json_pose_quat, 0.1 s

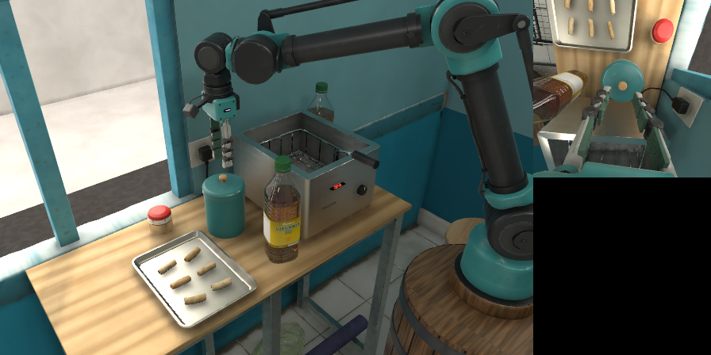R 774 338 226, 0 0 -100, 99 -12 0, 41. Camera -51 856 780, 66 -52 -54, -63 -78 0
{"arm": {"position": [0.774, 0.338, 0.226], "rotation": [0.000, 0.750, 0.662, 0.000], "gripper": 0.041}}

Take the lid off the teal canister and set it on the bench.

{"arm": {"position": [0.774, 0.339, 0.221]}}
